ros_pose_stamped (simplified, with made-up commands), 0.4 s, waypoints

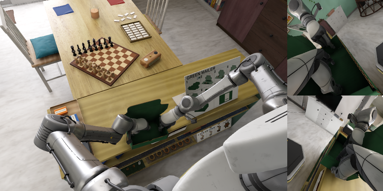R 433 -128 784, 0 1 -100, 12 99 1, 0, tips 18 47 131, 16 78 136, 7 49 68, -11 47 60. L 479 10 768, 10 -1 -99, 2 100 -1, 49, tips 12 -7 134, 15 -98 135, 7 -47 79, -11 -44 71. Base. Camera 90 240 1779, 50 -29 -82, -43 -90 6
right_pose: {position: {x: 0.4329, y: -0.1284, z: 0.7845}, orientation: {x: 0.062, y: 0.998, z: 0.004, w: 0.001}}
right_gripper: {position: 0.0003}
right_thumb: {thumb_x: 0.0183, thumb_y: 0.0471, thumb_z: 0.1309}
right_index: {index_x: 0.0159, index_y: 0.0783, index_z: 0.1359}
right_middle: {middle_x: 0.0068, middle_y: 0.0488, middle_z: 0.0681}
right_ring: {ring_x: -0.0107, ring_y: 0.0470, ring_z: 0.0601}
left_pose: {position: {x: 0.4789, y: 0.0099, z: 0.7676}, orientation: {x: 0.011, y: 0.999, z: -0.003, w: 0.053}}
left_gripper: {position: 0.0488}
left_thumb: {thumb_x: 0.0115, thumb_y: -0.0074, thumb_z: 0.1336}
left_index: {index_x: 0.0154, index_y: -0.0978, index_z: 0.1349}
left_middle: {middle_x: 0.0066, middle_y: -0.0471, middle_z: 0.0792}
left_ring: {ring_x: -0.0109, ring_y: -0.0440, ring_z: 0.0705}
base: {forward: 0.0000, left: 0.0000, turn_left: 0.000}

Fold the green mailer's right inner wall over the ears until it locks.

right_pose: {position: {x: 0.4327, y: -0.1391, z: 0.7850}, orientation: {x: 0.063, y: 0.998, z: 0.000, w: 0.000}}
right_gripper: {position: 0.0000}
right_thumb: {thumb_x: 0.0184, thumb_y: 0.0629, thumb_z: 0.1224}
right_index: {index_x: 0.0211, index_y: 0.0439, index_z: 0.1239}
right_middle: {middle_x: 0.0068, middle_y: 0.0487, middle_z: 0.0682}
right_ring: {ring_x: -0.0107, ring_y: 0.0470, ring_z: 0.0602}
left_pose: {position: {x: 0.4785, y: 0.0116, z: 0.7550}, orientation: {x: 0.011, y: 0.999, z: -0.020, w: 0.049}}
left_gripper: {position: 0.0489}
left_thumb: {thumb_x: 0.0109, thumb_y: -0.0066, thumb_z: 0.1345}
left_index: {index_x: 0.0157, index_y: -0.0959, index_z: 0.1351}
left_middle: {middle_x: 0.0066, middle_y: -0.0471, middle_z: 0.0793}
left_ring: {ring_x: -0.0109, ring_y: -0.0440, ring_z: 0.0706}
base: {forward: 0.0000, left: -0.0002, turn_left: 0.000}
